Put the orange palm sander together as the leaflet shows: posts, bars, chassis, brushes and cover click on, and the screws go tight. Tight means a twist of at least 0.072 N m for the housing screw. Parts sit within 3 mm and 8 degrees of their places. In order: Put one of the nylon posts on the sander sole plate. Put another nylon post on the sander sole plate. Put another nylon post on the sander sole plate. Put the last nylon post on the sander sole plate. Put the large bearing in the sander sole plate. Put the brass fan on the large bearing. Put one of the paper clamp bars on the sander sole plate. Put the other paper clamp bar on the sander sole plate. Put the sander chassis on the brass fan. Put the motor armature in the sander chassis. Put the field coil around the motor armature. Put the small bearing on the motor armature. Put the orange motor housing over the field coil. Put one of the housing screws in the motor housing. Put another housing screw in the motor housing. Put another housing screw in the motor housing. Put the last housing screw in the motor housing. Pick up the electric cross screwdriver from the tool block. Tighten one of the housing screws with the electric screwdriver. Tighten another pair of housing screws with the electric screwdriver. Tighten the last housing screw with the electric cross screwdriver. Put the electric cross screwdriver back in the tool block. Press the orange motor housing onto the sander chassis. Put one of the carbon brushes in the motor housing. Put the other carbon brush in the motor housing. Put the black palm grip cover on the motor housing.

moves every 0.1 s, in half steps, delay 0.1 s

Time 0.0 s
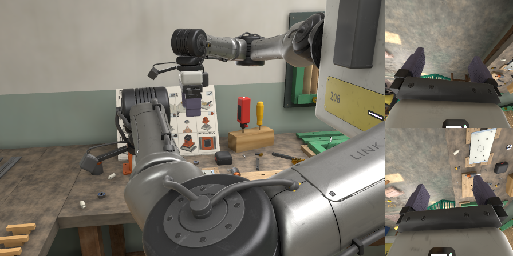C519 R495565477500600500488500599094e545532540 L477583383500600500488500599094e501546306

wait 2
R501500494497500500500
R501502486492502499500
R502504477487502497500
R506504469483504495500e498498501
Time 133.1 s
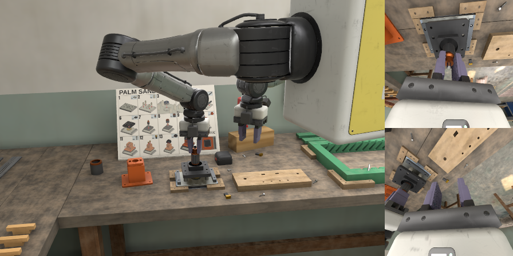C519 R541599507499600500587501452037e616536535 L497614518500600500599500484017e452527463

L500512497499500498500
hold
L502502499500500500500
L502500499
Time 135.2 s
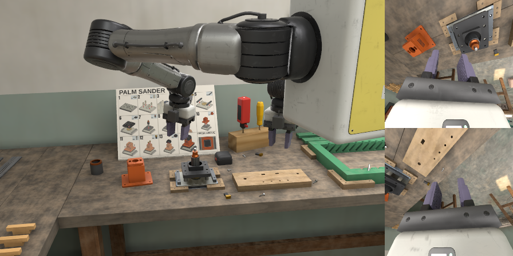C519 R563599494500600500587500452037e631538537 L472600524485598512577519439055e446516455

L386500528504566530500e489490480
L387502530501566533500e490498482
L389508528498566535500e489518480
L391514527496564537500
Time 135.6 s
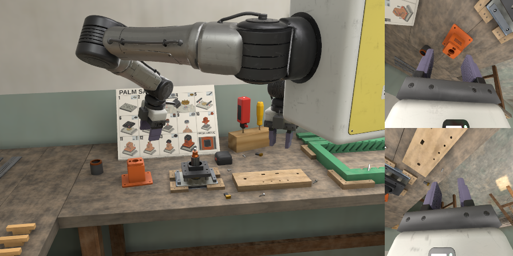C519 R563599494500600500588500452037e631537537 L451600529472594521539532413060e444517451

L391516527496562539500
L389518528494560541500e499526496
L391524527490558542500e503534503
L391532527487558544500e509540514
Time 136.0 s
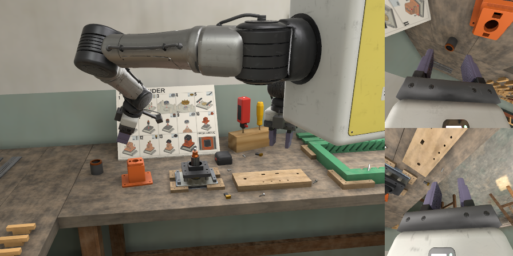C519 R563599494500600500587500452037e631537537 L427604534458585532487530405060e444522450

L390538530485556545500e516546523
L399552528485552545500e524558529
L414568524486546543500e533578535
L441572517488534533500
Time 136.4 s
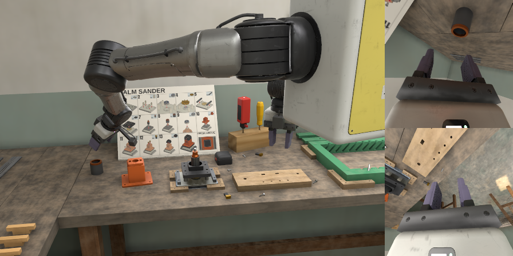C519 R563599494500600500588500452037e631537537 L403617540445572542443505418060e448534456

L474562506492518519500
L497540503
L503520500500502503500
hold
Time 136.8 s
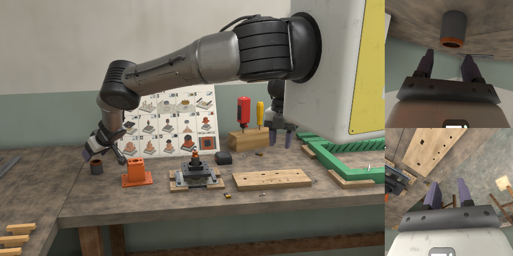C519 R563599494500600500588500452037e631537537 L401624541443570544438500421060e453543460

hold
hold
hold
L500518500502500499500
L500532500
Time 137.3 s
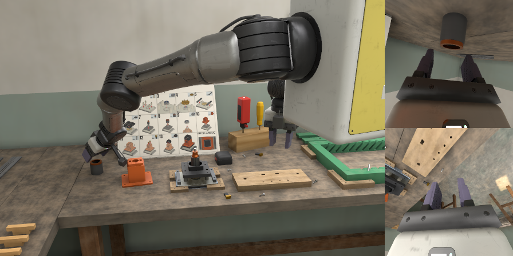C519 R563599494500600500587500452037e631537537 L401625541444570544438500421060e454544460

L502536499
L500530500500498500500
L500520500
L500510500500500500460
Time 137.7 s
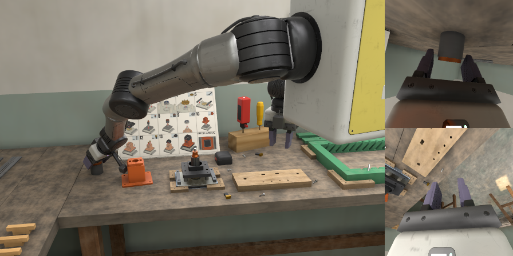C519 R563599494500600500587500452037e631537537 L402631541444570544439500421060e458550462

L500504500500500500460
L500500500500500500460
hold
hold
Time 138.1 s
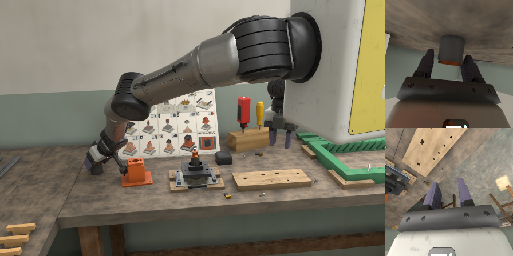C519 R563599494500600500588500452037e631537537 L402632541444570544439501421050e458550463

L499500498500500500460
L500500500500500500490
L500500500500500500490
L500496500500500500490
L500474500
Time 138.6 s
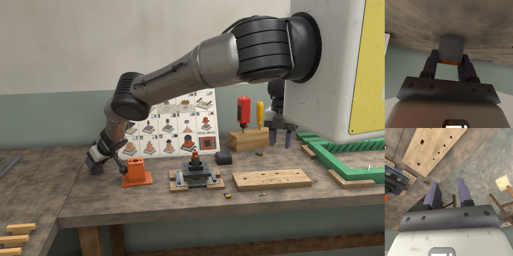C519 R563599494500600500588500452037e631537537 L402631541444570544439500421045e458550462

L504448499500498500500
L525424495500496500500
L550412488500496500500
L577414481500494500500
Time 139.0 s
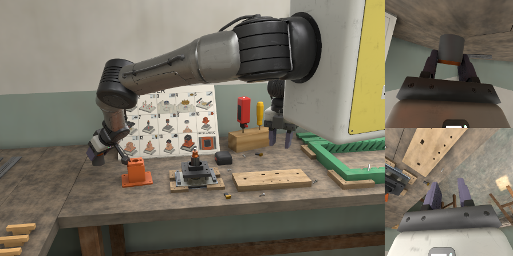C519 R563599494500600500588500452037e631537537 L409615539442570542441500419045e449537455

L599424476499492498500e467436462
L614436475499492498500e479452474
L618446474500492500500e489464486
L621456471500492500500e497474500
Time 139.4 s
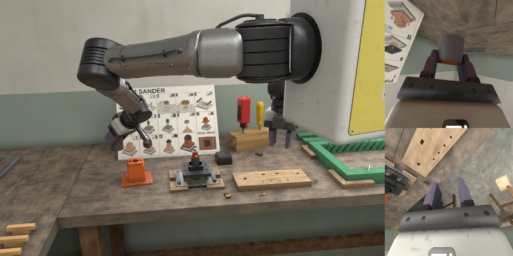C519 R563599494500600500587500452037e631537537 L430603534440570539445500416045e443526449

R500500500 L625462470500490500500e504484512
L627470472500490500500e510490522
L627474472500492500500e519496536
L628480471500492500500
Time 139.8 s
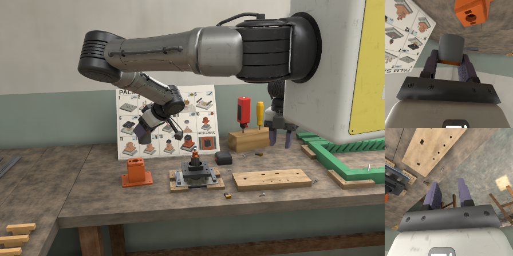C519 R563599494500600500587500452037e631537537 L460596527438570535451500413045e445523453

L630484469500490500500
L630496469500490500500
L627506472500492500500
L604522475498494501500e552532561
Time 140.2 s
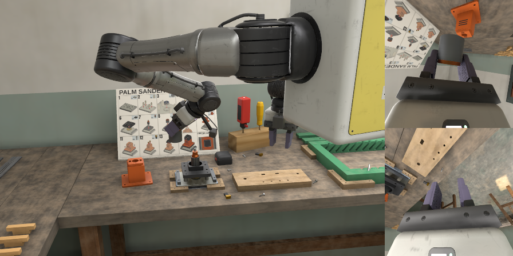C519 R563599494500600500588500452037e631537537 L484595521436570531457501410045e453527465

L573536482498496501500e546534547
L536544491500496500500e529532526
L513544497
L502530499
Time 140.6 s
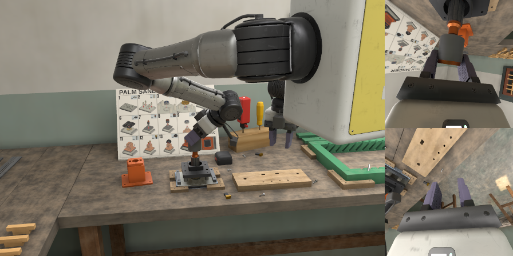C519 R563599494500600500588500452037e631537537 L494604519434569529459500409045e460534472

L500514500
hold
L500500500
hold
hold
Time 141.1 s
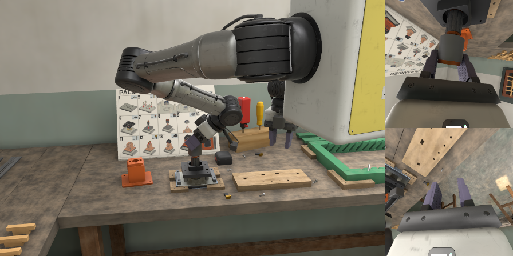C519 R563599494500600500588500452037e631537537 L494606519435570530459500409045e460535472

L500514500505500496500
L499530498511500491500
L499538496512500490500
L497534497512500490500
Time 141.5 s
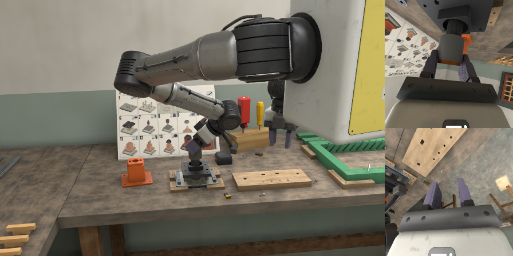C519 R563599494500600500587500452037e631537537 L494612518439571535459509409045e459539469

L499524498
L499514498
L497506497
L495502494
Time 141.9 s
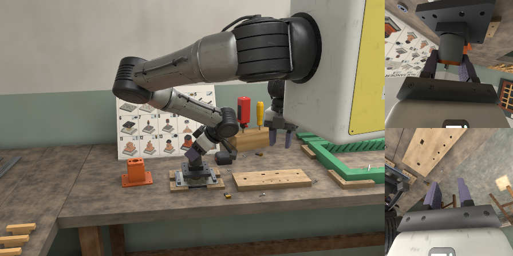C519 R563599494500600500587500452037e631537537 L493615518440571536460512409045e459541468

L496500495497500503500
L497502497491500508500
L500504500486500511500
L501506502486500511500
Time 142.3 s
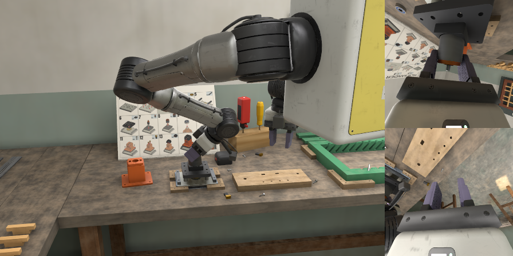C519 R563599495500600500587500452037e631537537 L494615518437570533459506409045e460541470

L504512502491500508500
L504518502495500504500
L503516500
L500510500
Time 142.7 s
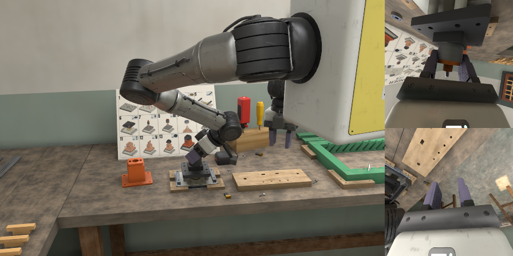C519 R563599494500600500588500452037e631537537 L494619519435570530459501409045e463543472

hold
L500502500
hold
hold
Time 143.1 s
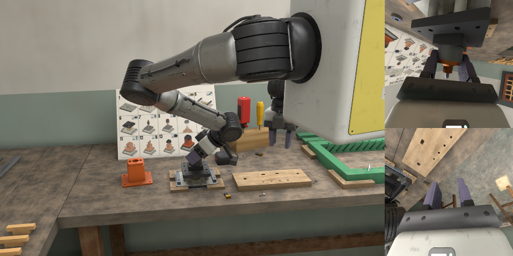C519 R563599494500600500588500452037e631537537 L494619519435570530459500409045e463543472

L500502500500500500510
hold
hold
hold
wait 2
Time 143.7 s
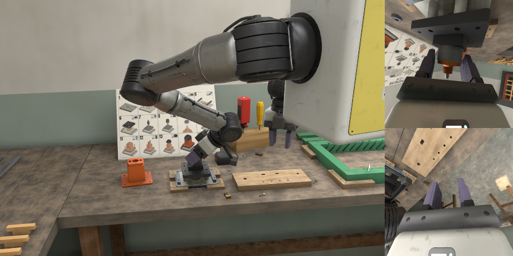C519 R563599494500600500587500452037e631537537 L494619519435570530459500409055e463544472

L500488500
L500464500
L500440503499500496481e483456498
L500422510497500490500
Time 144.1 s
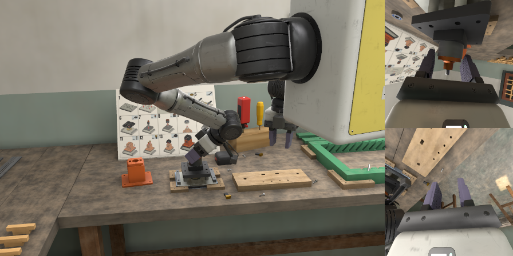C519 R563599494500600500588500452037e631537537 L494612519436570530459501409055e461539472

L501426533491498479500
L503446567484498467500
L506480596479498455500
L510520610478500448500
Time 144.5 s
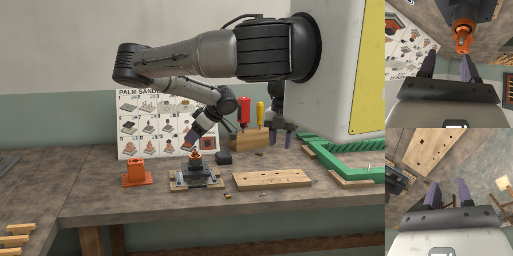C519 R563599494500600500587500452037e631537537 L495601529449583522460500408043e460531472

L509558603478500448500
L509586588478500451500
L509604568480500457500
L508614545485500466500
